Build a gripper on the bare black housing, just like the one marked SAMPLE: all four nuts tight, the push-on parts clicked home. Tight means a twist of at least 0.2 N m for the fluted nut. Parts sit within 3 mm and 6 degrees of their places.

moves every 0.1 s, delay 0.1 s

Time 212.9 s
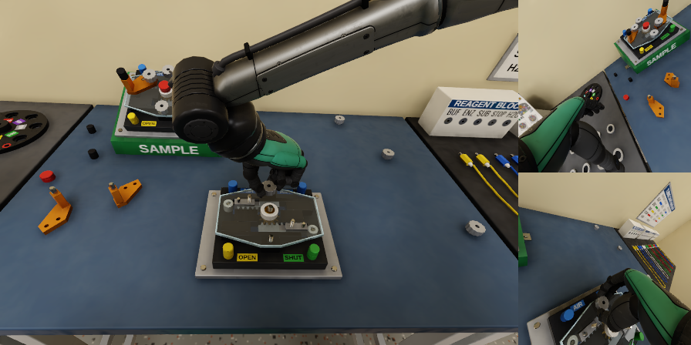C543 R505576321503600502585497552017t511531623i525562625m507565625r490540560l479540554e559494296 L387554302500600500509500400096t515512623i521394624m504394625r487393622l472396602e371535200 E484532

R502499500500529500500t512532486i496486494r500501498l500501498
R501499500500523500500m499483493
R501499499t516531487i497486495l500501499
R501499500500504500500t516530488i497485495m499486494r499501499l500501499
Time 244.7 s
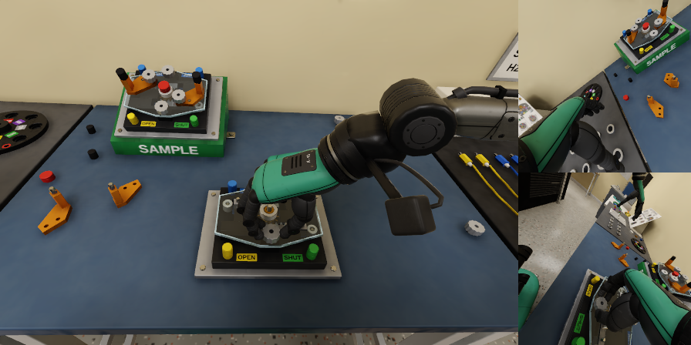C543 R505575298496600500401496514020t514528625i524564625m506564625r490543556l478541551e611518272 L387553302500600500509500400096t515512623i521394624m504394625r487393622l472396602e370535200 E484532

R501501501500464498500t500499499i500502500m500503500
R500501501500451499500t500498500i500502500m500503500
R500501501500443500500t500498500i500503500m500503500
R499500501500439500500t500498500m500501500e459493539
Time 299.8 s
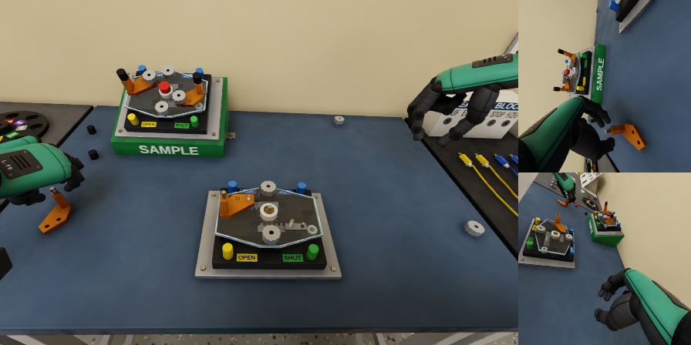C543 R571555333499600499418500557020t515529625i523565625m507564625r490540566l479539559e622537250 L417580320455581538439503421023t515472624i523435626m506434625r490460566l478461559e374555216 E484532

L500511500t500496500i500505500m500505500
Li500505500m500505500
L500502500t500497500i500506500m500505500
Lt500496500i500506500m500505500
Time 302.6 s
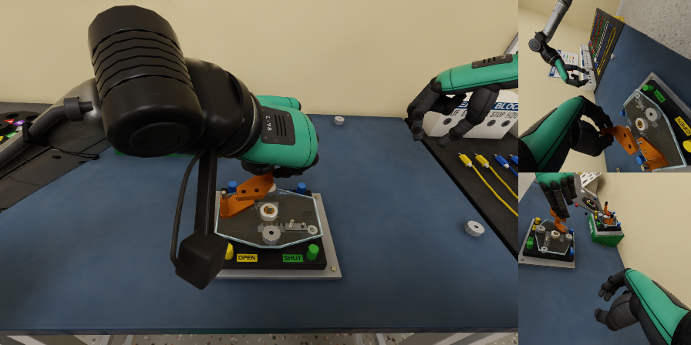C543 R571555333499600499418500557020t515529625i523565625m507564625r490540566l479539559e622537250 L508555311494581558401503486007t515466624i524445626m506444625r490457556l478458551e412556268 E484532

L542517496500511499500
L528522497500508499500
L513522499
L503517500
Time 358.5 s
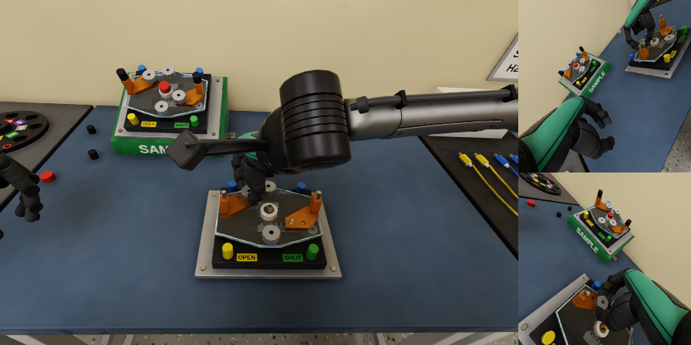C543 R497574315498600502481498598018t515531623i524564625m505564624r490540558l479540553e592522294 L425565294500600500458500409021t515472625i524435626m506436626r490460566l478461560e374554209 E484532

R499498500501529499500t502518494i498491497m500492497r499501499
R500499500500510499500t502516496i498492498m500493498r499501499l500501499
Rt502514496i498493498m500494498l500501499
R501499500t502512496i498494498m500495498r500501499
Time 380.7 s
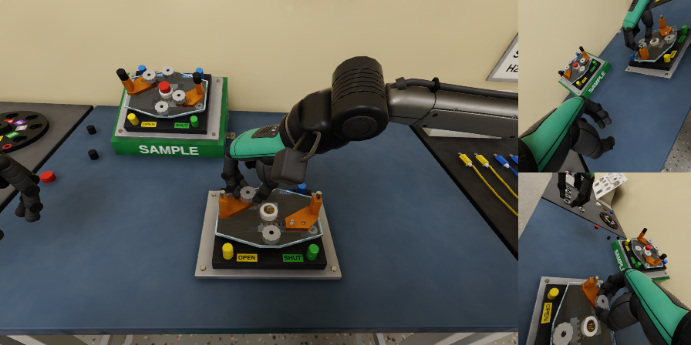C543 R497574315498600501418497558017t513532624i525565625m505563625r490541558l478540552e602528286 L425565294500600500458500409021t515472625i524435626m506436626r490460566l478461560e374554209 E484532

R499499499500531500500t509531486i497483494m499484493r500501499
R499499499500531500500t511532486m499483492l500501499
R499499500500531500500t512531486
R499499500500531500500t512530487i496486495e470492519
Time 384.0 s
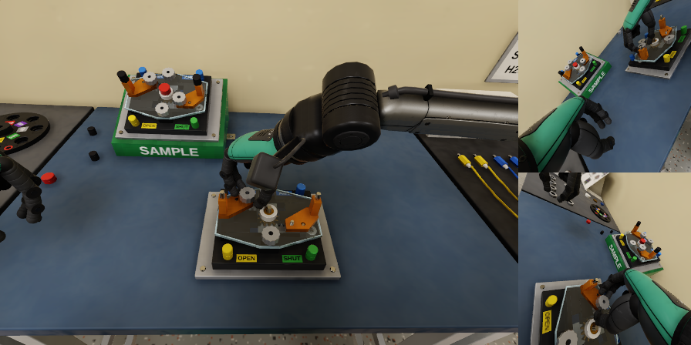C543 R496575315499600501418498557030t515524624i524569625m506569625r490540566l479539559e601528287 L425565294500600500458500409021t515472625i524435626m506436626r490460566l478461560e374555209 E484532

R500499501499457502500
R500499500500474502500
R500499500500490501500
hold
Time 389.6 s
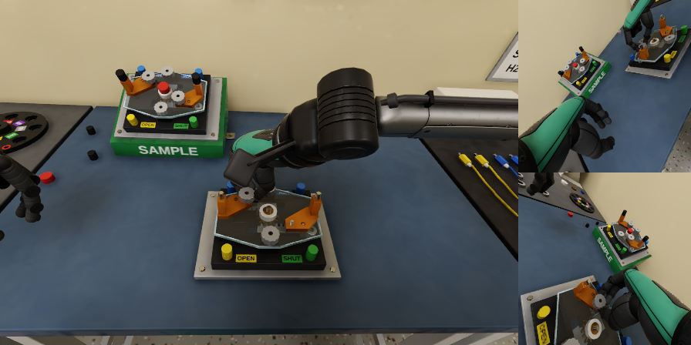C543 R497575316497600503439496579009t508537622i523565625m506557622r490541557l479541552e599525288 L425565294500600500458500409021t515472625i524435626m506436626r490460566l478461560e373554209 E484532

Rt516513496r499501499
Rt509508498i499492497
R496499495499498499500t501501500i499500500r501500501
Rt500500499i500501500
Rt501499500i500502500m500501500
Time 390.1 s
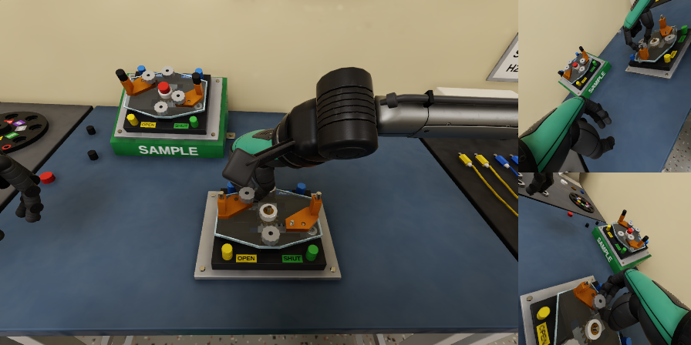C543 R497575316498600503438497578011t507535622i523565625m506558623r490542556l478541551e599525288 L425565294500600500458500409021t515472625i524435626m506436626r490460566l478461560e374554209 E484532

Rt502499500i500502500m500502500
Rt503498500i500503500m501503500
Rt506492501i500506500m501509501r499499502l500498502
Rt508490502i500504500m501510502l501497503
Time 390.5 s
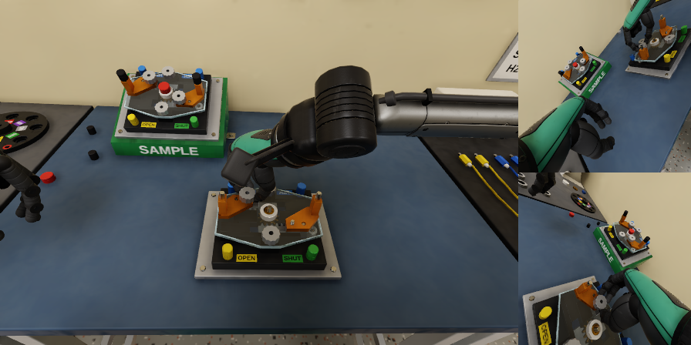C543 R497574315498600502438497578017t506532622i523568625m506561623r491542557l478541551e599525288 L425565294500600500458500409021t515472625i524435626m506436626r490460566l478461560e374554209 E484532

R499500499500499500500t509491502i500501500m500510502r500499506l500499505
R500496500t505493501i500502500m500507501l500500504
R501489500t501495500i500503500m500505500r500500503l501499503
R505481506500503500500t499497500r500500502l501499503
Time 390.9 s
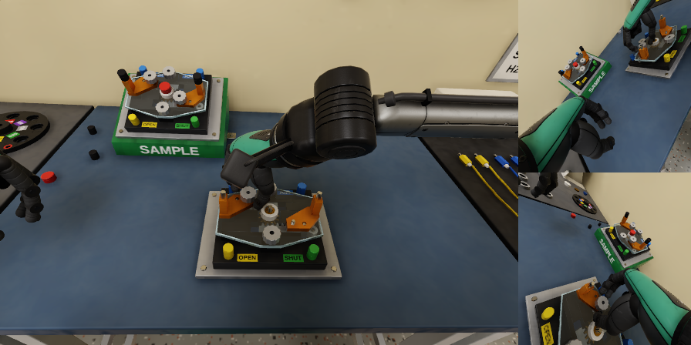C543 R496574315498600502437497578035t516521624i523572625m506573625r490541562l478539556e599525289 L425565294500600500458500409021t515472625i524435626m506436626r490460566l478461560e374554209 E484532

R513477518500509500500i500502500m500501500r500500502
R523479531499515500500
R529486540500519500500r500500502l500501501
R533493545500520500500
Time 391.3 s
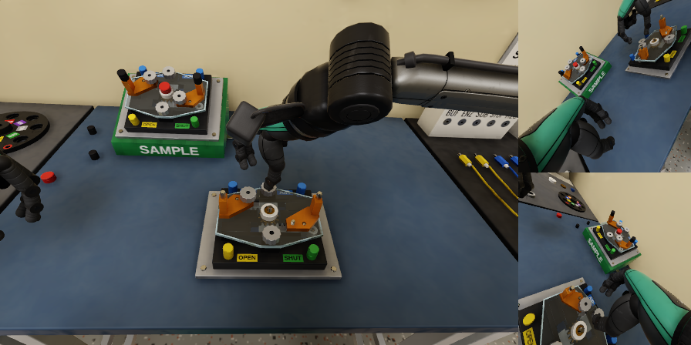C543 R501566322498600502446497584041t515518624i524575625m506575625r490541565l479538559e601523287 L425565294500600500458500409021t515472625i524435626m506436626r490460566l478461560e374554209 E484532

R534498546500521500500e503498496
R533500546500522500500
R533502546500522499500
R533503546501522499500
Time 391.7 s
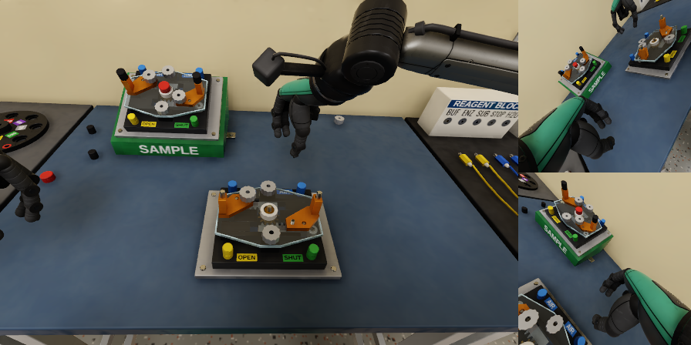C543 R515564340499600502473498596041t515518624i524575625m506575625r490540566l479539559e603523285 L425565294500600500458500409021t515472625i524435626m506436626r490460566l478461560e374554209 E484532

R533505546501522499500
R533506546501522500500
R533507546500521500500
R532508546501521500500e487499511
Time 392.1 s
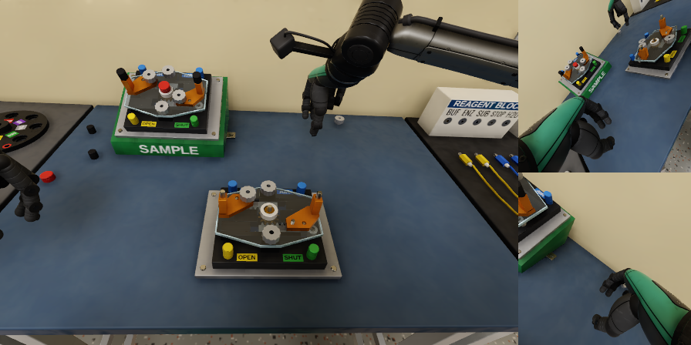C543 R528566359500600502504498600041t515518624i524575625m506575625r490540566l479539559e601524287 L425565294500600500458500409021t515472625i524435626m506436626r490460566l478461560e374554209 E484532

R532509546501522499500e484499513
R532511545501522499500e481501515
R532513545501521499500e477502517
R531515545501520499500
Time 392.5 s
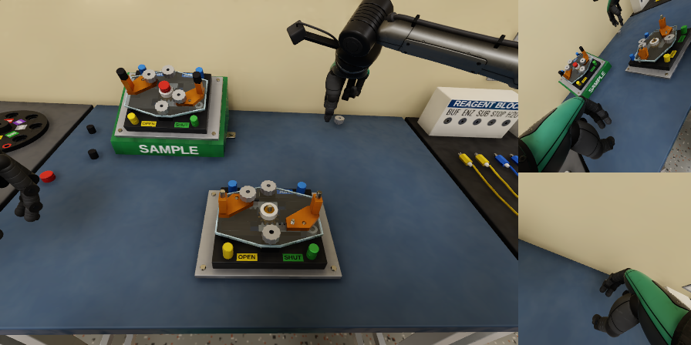C543 R542569378501600502534498594041t515518624i524575625m506575625r490540566l479539559e595524292 L425565294500600500458500409021t515472625i524435626m506436626r490460566l478461560e374554209 E484532

R529516543501520500500
R526521536501518500500
R519522528501513499500
R512522518501508499500
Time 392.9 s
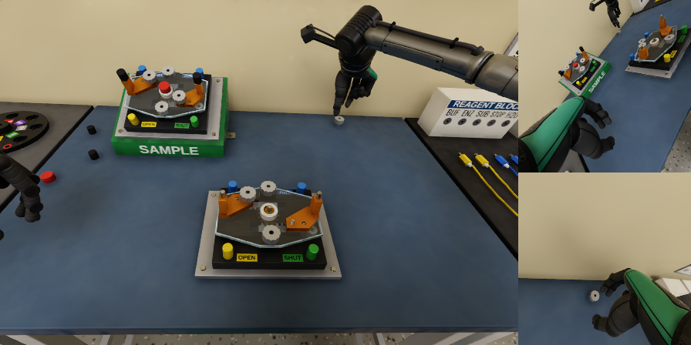C543 R554577395501600501558498581041t515518624i524575625m506575625r490540566l479539559e583527299 L425565294500600500458500409021t515472625i524435626m506436626r490460566l478461560e374554209 E484532

R504518509
R500512502
hold
hold
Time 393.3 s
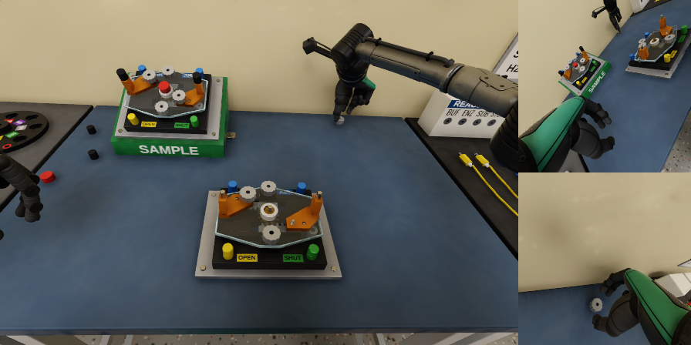C543 R558584400502600502564497577041t515518624i524575625m506575625r490540566l479539559e578530302 L425565294500600500458500409021t515472625i524435626m506436626r490460566l478461560e374554209 E484532

R500500500
hold
R500502500500501500500t500505500i500495500m500496500
R499507500t500510500i500489500m500490500
R499510501t500512500i500488500m500489500
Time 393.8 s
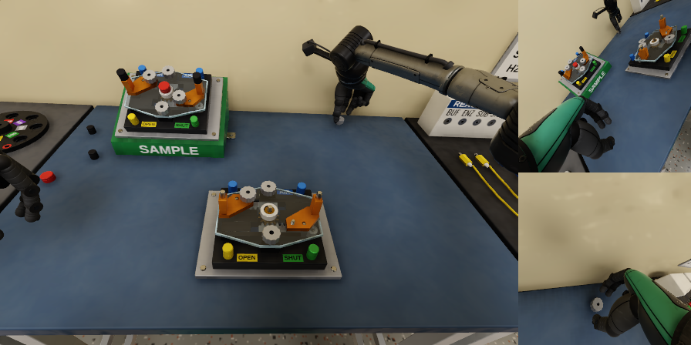C543 R558585400502600502564497577039t515519624i524574625m506574625r490540566l479539559e578530302 L425565294500600500458500409021t515472625i524435626m506436626r490460566l478461560e374554209 E484532

R499509501t500502500i500498500m500499500
R499505500t501512497i499494498m500495498r500500498l500500499
Rt503524492i498488496m499490496r500500497l500500497
Rt503530489i498484495m499485495l501500497
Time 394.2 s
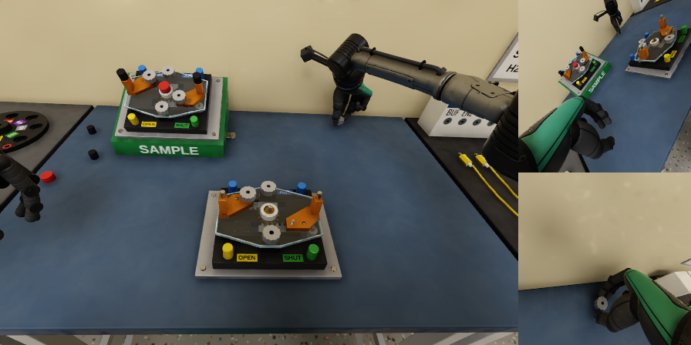C543 R557588400502600502565497576022t515528624i523565625m506567625r490541566l479539559e577532302 L425565294500600500458500409021t515472625i524435626m506436626r490460566l478461560e374554209 E484532

R501500500t502521492i499488496m499489496r500500497
Rt502521492r500500497l501501498
Rt502522492i498488496m500489496l500500498
Rr500500497l500500498
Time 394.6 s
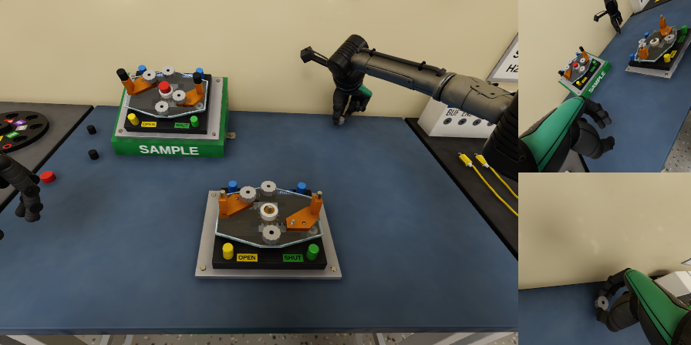C543 R557588400502600502565497576018t515531623i524564625m505564625r491540562l479539556e577532302 L425565294500600500458500409021t515472625i524435626m506436626r490460566l478461560e374554209 E484532

R499496499500499500500t503523492i498487496l500500498
R499488498500497500500r499500497l500501498
R497479493500490500500e517488492
R494471484500477500500e534485483
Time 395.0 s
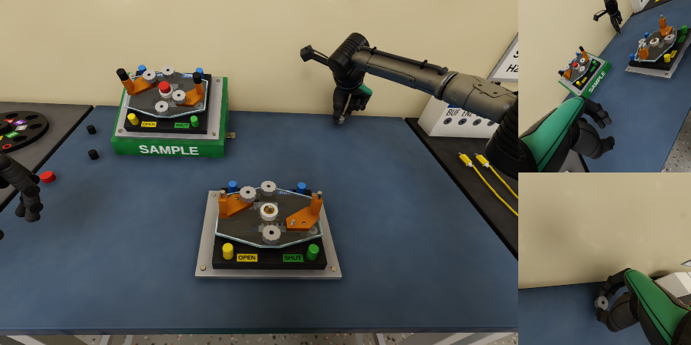C543 R557587400502600502563497578018t515531624i524564625m506564625r490540559l479540553e578531302 L425565294500600500458500409021t515472625i524435626m506436626r490460566l478461560e374554209 E484532

R490469475500464500500t503524491m500488495r500501498l500501498e545487475
R488472470500457501500t503526490i497486495
R487478469500455501500t503525490r500501499
R487482470499454500500r500502499
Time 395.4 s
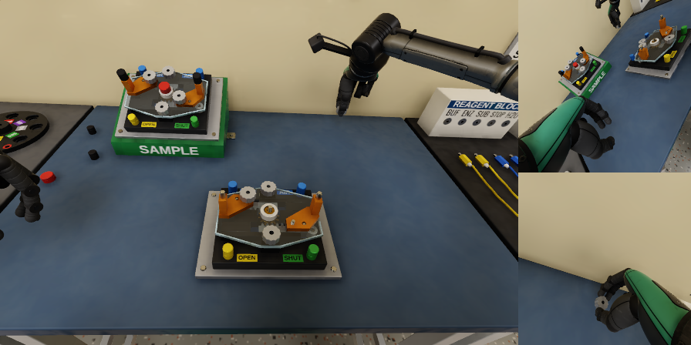C543 R553576391501600503525497597018t515531623i525563625m506564625r490541557l478541551e593527293 L425565294500600500458500409021t515472625i524435626m506436626r490460566l478461560e374554209 E484532

R486485470499454500500
R486486469499454501500
R487487469500454501500
R487488470500453501500t503524491i497487496
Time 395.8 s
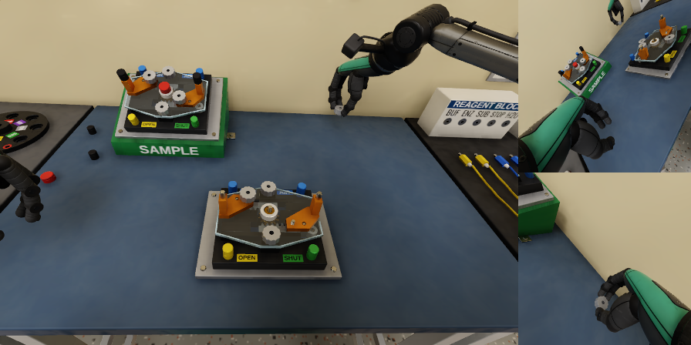C543 R548569379500600502462498592018t515531623i524564625m506564625r490543556l478541551e604528284 L425565294500600500458500409021t515472625i524435626m506436626r490460566l478461560e374554209 E484532

R486490470499453501500e501500499
R486491470499454501500e497499503
R486491469499454501500t503523492m500489495e492500509
R486492469499454501500e488500513
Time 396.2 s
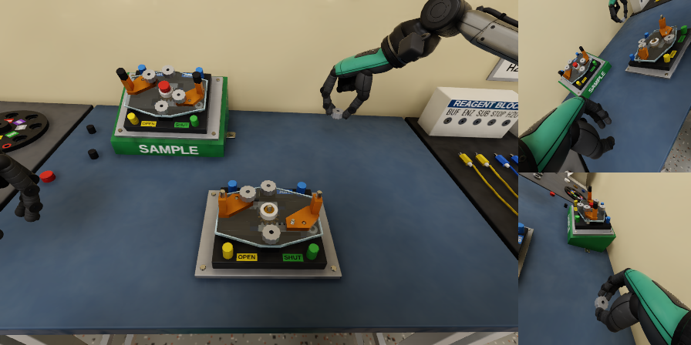C543 R542565366498600502414498551018t515531623i523564625m506564625r490543556l478541551e605528283 L425565294500600500458500409021t515472625i524435626m506436626r490460566l478461560e374554209 E484532

R486493469499453501500e484500516
R485493470499454500500t503522492i498488496e481499518
R485494470499454500500e480498517
R485495469499454500500
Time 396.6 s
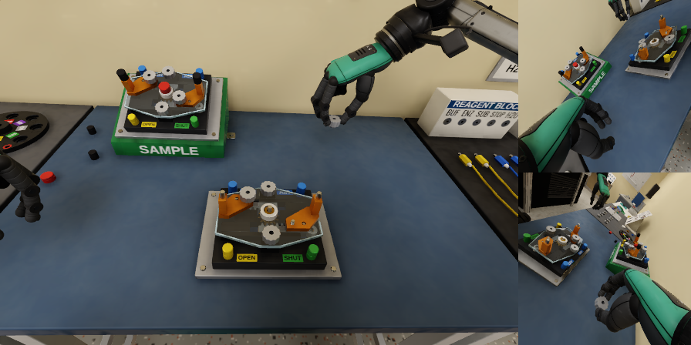C543 R536562354497600500401497489018t515530624i523563625m507564624r490543556l478541551e600528288 L425565294500600500458500409021t515472625i524435626m506436626r490460566l478461560e374554209 E484532

R486495469499453500500
R486496469499453499500
R485496469499454499500e476497515
R485497469498454499500e476496514
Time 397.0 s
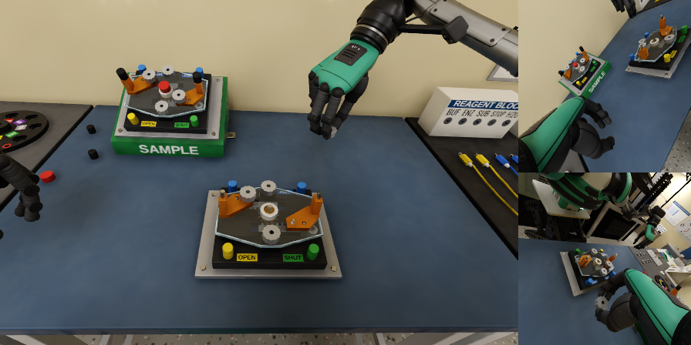C543 R531560341498600499428498431018t515530624i523563625m507564624r490543556l478541551e592528294 L425565294500600500458500409021t515472625i524435626m506436626r490460566l478461560e374554209 E484532

R485497469499454500500e479489511
R485499469499454500500e480472507
R485498469499454500500e479457503
R485499469499454499500e477455500 Le500500499
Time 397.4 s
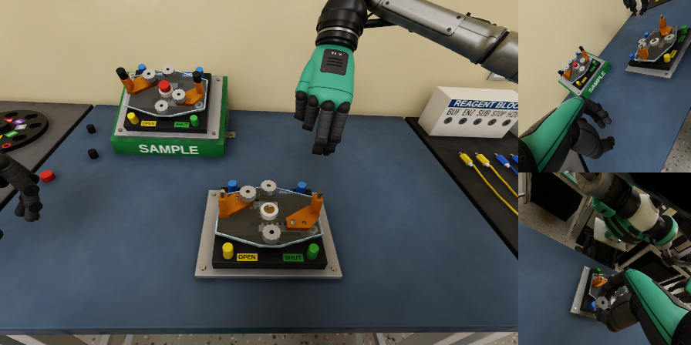C543 R525559329500600498483498401018t515530624i523564625m507564624r490543556l478541551e584522298 L425565294500600500458500409021t515472625i524435626m506436626r490460566l478461560e374554209 E484532

R485501469499455499500e477462498
R486502469500455499500e477469498
R486505469500455500500e479476498
R486507470499456500500e481483499
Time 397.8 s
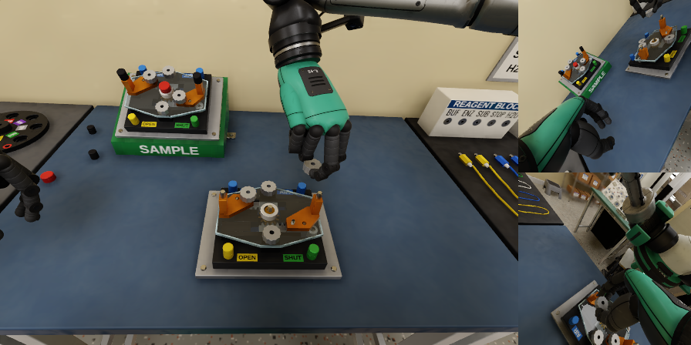C543 R519559316503600498546497411018t515530624i523564625m507564624r490543556l478541551e575506298 L425565294500600500458500409021t515472625i524435626m506436626r490460566l478461560e374554209 E484532

R488511473499460500500e483493502
R491517478500469500500e486501504
R494520486500480500500e491504504
R497518494500490500500
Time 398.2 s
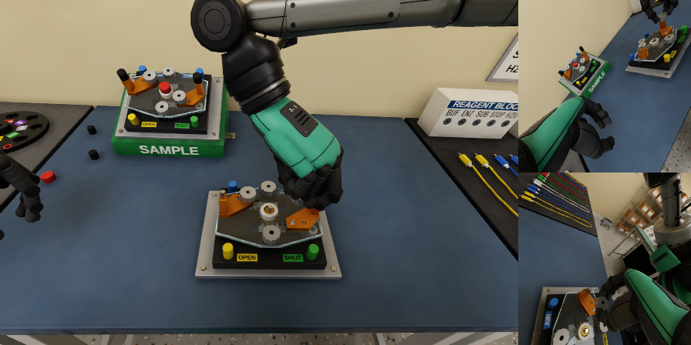C543 R515564306504600499586496449018t515530624i523563625m507564624r490543556l478541551e569503299 L425565294500600500458500409021t515472625i524435626m506436626r490460566l478461560e374555209 E484532

R499513498
R500506500
hold
hold
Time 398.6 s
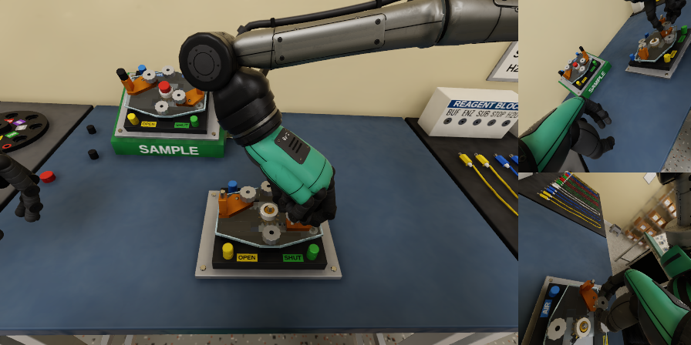C543 R514570304504600499590496457018t515530624i523563625m507564624r490543556l478541551e567504300 L425565294500600500458500409021t515472625i524435626m506436626r490460566l478461560e374554209 E484532

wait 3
R500499500
hold
hold
Rt504523492
hold
R500501500499500499500
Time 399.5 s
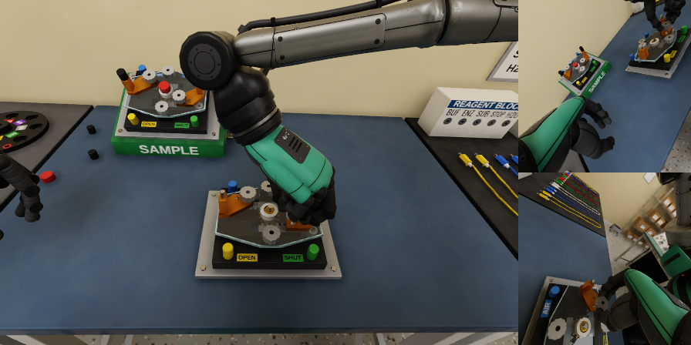C543 R514570304504600499590497457018t515530624i523564625m507564624r490543556l478541551e567504300 L425565294500600500458500409021t515472625i524435626m506436626r490460566l478461560e374554209 E484532

R500504501499500497500
R499506501499501497500
R499508501499500498500
R500507500
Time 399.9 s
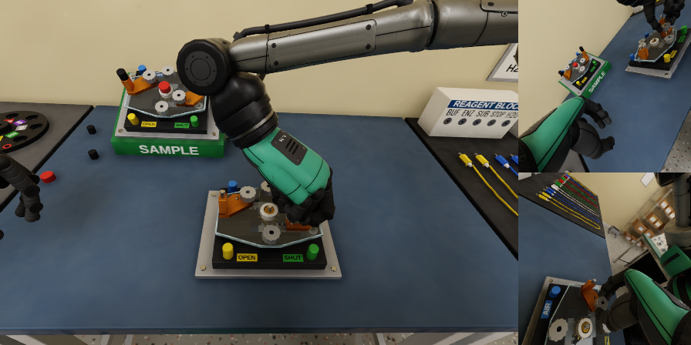C543 R514571304506600498590493457018t516530624i523564625m507564624r490543556l478541551e565505300 L425565294500600500458500409021t515472625i524435626m506436626r490460566l478461560e374554209 E484532

R501504500500500500500
hold
hold
R501500500501505502500t502524491i499487495
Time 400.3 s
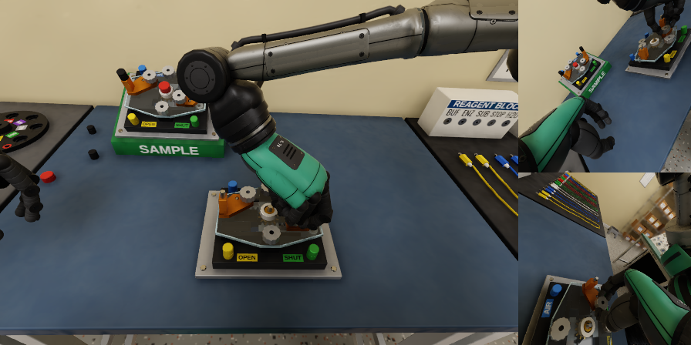C543 R514573304507600498590493457018t516530624i523564625m507564624r490543556l478541551e565506301 L425565294500600500458500409021t515472625i524435626m506436626r490460566l478461560e374554209 E484532

R501500500501514503500
R501501500501533503500e514501497
R501501500500551501500
R501500500500561500500t505525491i497488496m499488495e529505493
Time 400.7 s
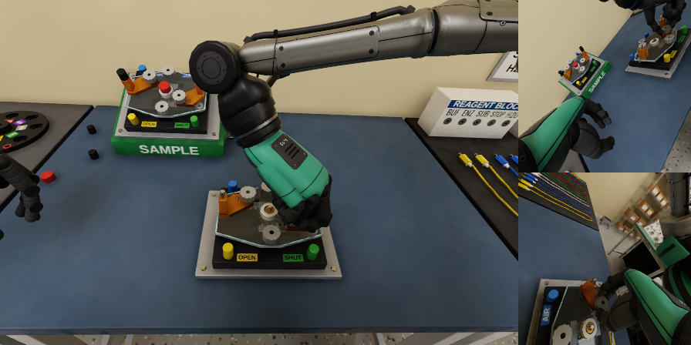C543 R514573304503600498579496438018t514531624i525563625m507564624r490543556l478541551e568506300 L425565294500600500458500409021t515472625i524435626m506436626r490460566l478461560e374554209 E484532

R501500500500563500500e536505489
R500500500500563500500
R500500499500563501500
R501500499500564501500
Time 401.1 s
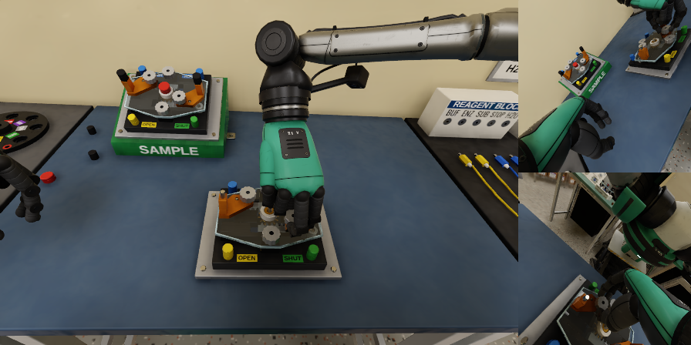C543 R514573304502600497504497400018t514531624i524563625m506564624r490543556l478541551e581509296 L425565294500600500458500409021t515472625i524435626m506436626r490460566l478461560e374555209 E484532

R501500499500559501500
R500500499499538501500
R500500500499516501500
R499500500500503500500
